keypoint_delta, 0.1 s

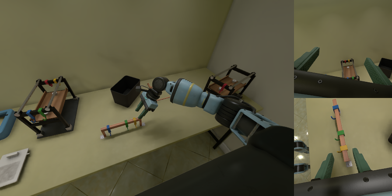R -46 513 408, -55 81 -21, -34 2 94, 46. L -488 21 85, -23 7 97, 91 37 19, 110. Base. Head -20 44. Camera 638, 0 70 72, 100 0 0

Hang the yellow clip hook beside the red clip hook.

R498503500 L500500500 B500500500
